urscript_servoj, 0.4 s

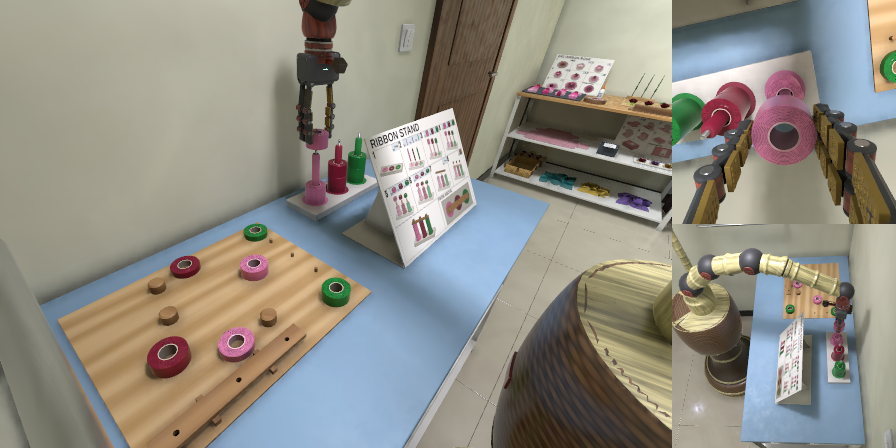R joints 18 45 16 51 0 67 -1, 772 -234 1002, 0 0 -100, 28 96 0, 56. Torso joints 243. Base. Camera 288 416 1262, 44 -70 -55, -83 -56 5
servoj([0.3070, 0.7867, 0.2779, 0.8975, 0.0014, 1.1779, -0.0209])
rq_move(147)
set_torso([0.243])
set_base([0.000, 0.000, 0.0000])

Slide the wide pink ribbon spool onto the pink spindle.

servoj([0.3061, 0.8154, 0.3101, 0.9084, 0.0015, 1.1037, -0.0203])
rq_move(162)
set_base([0.000, 0.000, -0.0001])
